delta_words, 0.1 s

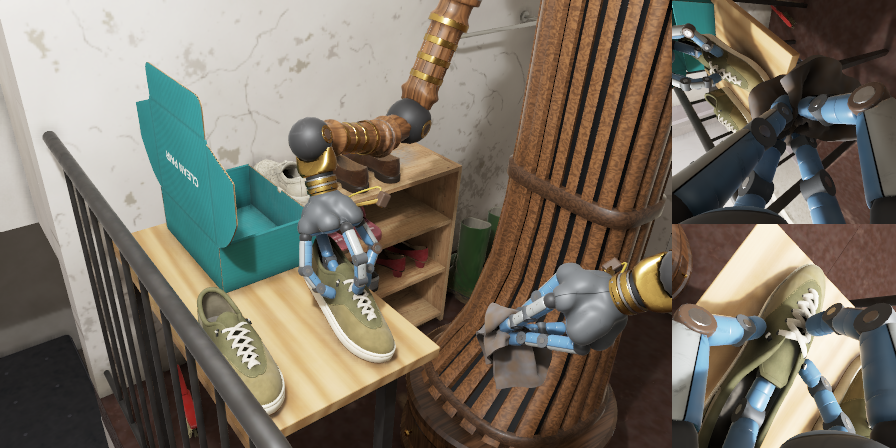R 27 687 931, 25 87 -44, -86 -1 -50, 54, tips 0 -39 176, 43 1 175, 0 35 176, 0 1 173. L 290 638 757, -62 67 41, 78 53 34, 18, tips 0 33 174, 14 16 184, 2 -4 181, -13 10 184. Base. Camera 777, 1 51 86, 100 -1 0

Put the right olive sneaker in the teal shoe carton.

R up 38 tipright 1 close 17t500521490i481498493m499472485r522499482 L right 0 tipaway 0 close 15t500486493i443484460m498547464r557490459 B500500500
